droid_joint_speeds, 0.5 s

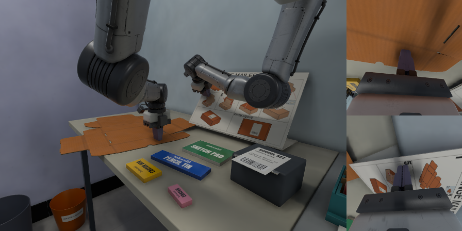R joints 5 -6 6 106 -48 -93 -16, 440 -357 166, 11 -68 -73, -7 -73 68, 0. L joints 30 0 -62 66 28 -81 48, 440 -49 15, 0 -3 -100, -11 -99 3, 0. Torso joints 499. Base. Camera -85 368 260, 70 -67 -23, -69 -72 1

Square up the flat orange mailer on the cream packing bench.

[0.00, 0.00, 0.00, 0.00, 0.00, 0.00, 0.00, 0.95, -0.01, 0.04, 0.01, 0.04, 0.01, -0.01, -0.01, 0.95, 0.000, 0.000, 0.000, 0.000]
